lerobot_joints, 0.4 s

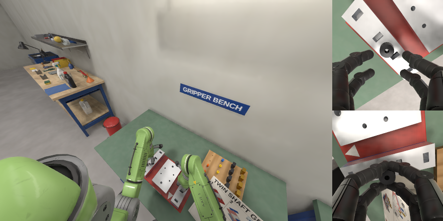R joints -36 -39 78 64 135 128 -157, 350 -2 160, 0 1 -100, 84 -54 0, 0, tips 19 -3 145, 18 7 145, -18 2 144, -18 -4 145. L joints 9 -15 37 95 110 159 131, 418 251 170, 0 0 -100, -87 -49 0, 46, tips 18 31 147, 18 -31 146, -18 -31 146, -18 31 146. Torso joints 835. Base. Camera 113 29 892, 72 25 -64, 33 -94 0
{"right_j1.pos": -35.9, "right_j2.pos": -39.5, "right_j3.pos": 77.6, "right_j4.pos": 64.2, "right_j5.pos": 134.7, "right_j6.pos": 127.8, "right_j7.pos": -157.1, "right_grip.pos": 0, "right_thumb_x.pos": 19.5, "right_thumb_y.pos": -3.4, "right_thumb_z.pos": 145.1, "right_index_x.pos": 18.4, "right_index_y.pos": 7.4, "right_index_z.pos": 144.9, "right_middle_x.pos": -18.4, "right_middle_y.pos": 2.3, "right_middle_z.pos": 144.0, "right_ring_x.pos": -18.4, "right_ring_y.pos": -3.8, "right_ring_z.pos": 145.2, "left_j1.pos": 9.0, "left_j2.pos": -15.3, "left_j3.pos": 37.3, "left_j4.pos": 94.8, "left_j5.pos": 110.4, "left_j6.pos": 159.0, "left_j7.pos": 130.5, "left_grip.pos": 37, "left_thumb_x.pos": 18.4, "left_thumb_y.pos": 31.4, "left_thumb_z.pos": 146.6, "left_index_x.pos": 18.4, "left_index_y.pos": -31.1, "left_index_z.pos": 146.2, "left_middle_x.pos": -18.4, "left_middle_y.pos": -31.0, "left_middle_z.pos": 146.2, "left_ring_x.pos": -18.4, "left_ring_y.pos": 31.1, "left_ring_z.pos": 146.2, "t1.pos": 835.1, "forward.pos": 0.0, "left.pos": 0.0, "turn_left.pos": 0.0}

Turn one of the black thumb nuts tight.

{"right_j1.pos": -36.1, "right_j2.pos": -39.2, "right_j3.pos": 77.2, "right_j4.pos": 63.9, "right_j5.pos": 134.4, "right_j6.pos": 127.4, "right_j7.pos": -156.7, "right_grip.pos": 0, "right_thumb_x.pos": 18.6, "right_thumb_y.pos": 8.9, "right_thumb_z.pos": 138.4, "right_index_x.pos": 18.4, "right_index_y.pos": -11.6, "right_index_z.pos": 135.1, "right_middle_x.pos": -18.4, "right_middle_y.pos": -14.5, "right_middle_z.pos": 134.4, "right_ring_x.pos": -18.4, "right_ring_y.pos": 15.2, "right_ring_z.pos": 134.3, "left_j1.pos": 9.0, "left_j2.pos": -15.3, "left_j3.pos": 37.4, "left_j4.pos": 94.8, "left_j5.pos": 110.4, "left_j6.pos": 159.0, "left_j7.pos": 130.4, "left_grip.pos": 37, "left_thumb_x.pos": 18.4, "left_thumb_y.pos": 31.4, "left_thumb_z.pos": 146.7, "left_index_x.pos": 18.4, "left_index_y.pos": -31.4, "left_index_z.pos": 146.3, "left_middle_x.pos": -18.4, "left_middle_y.pos": -31.4, "left_middle_z.pos": 146.3, "left_ring_x.pos": -18.4, "left_ring_y.pos": 31.4, "left_ring_z.pos": 146.3, "t1.pos": 835.1, "forward.pos": 0.0, "left.pos": -0.1, "turn_left.pos": 0.0}
